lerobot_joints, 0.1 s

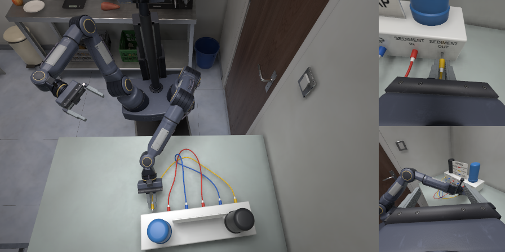R joints 13 -20 -18 104 57 84 90, 344 -266 389, 57 80 -18, 80 -59 -8, 110. L joints -29 67 5 63 89 -35 89, 713 -104 53, 81 -6 -58, -7 -100 0, 13. Torso joints 401. Base. Camera 881 -1 1130, -45 12 -88, 19 98 4
{"right_j1.pos": 13.1, "right_j2.pos": -20.3, "right_j3.pos": -17.8, "right_j4.pos": 104.3, "right_j5.pos": 56.6, "right_j6.pos": 83.7, "right_j7.pos": 90.5, "right_grip.pos": 100, "left_j1.pos": -28.7, "left_j2.pos": 67.1, "left_j3.pos": 4.8, "left_j4.pos": 63.3, "left_j5.pos": 89.0, "left_j6.pos": -35.3, "left_j7.pos": 88.6, "left_grip.pos": 12, "t1.pos": 400.9, "forward.pos": 0.0, "left.pos": 0.0, "turn_left.pos": 0.0}

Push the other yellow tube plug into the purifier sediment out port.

{"right_j1.pos": 13.1, "right_j2.pos": -20.2, "right_j3.pos": -17.8, "right_j4.pos": 104.3, "right_j5.pos": 56.6, "right_j6.pos": 83.8, "right_j7.pos": 90.5, "right_grip.pos": 100, "left_j1.pos": -28.4, "left_j2.pos": 67.7, "left_j3.pos": 5.2, "left_j4.pos": 62.1, "left_j5.pos": 89.6, "left_j6.pos": -35.3, "left_j7.pos": 87.4, "left_grip.pos": 0, "t1.pos": 400.9, "forward.pos": 0.0, "left.pos": 0.0, "turn_left.pos": 0.0}
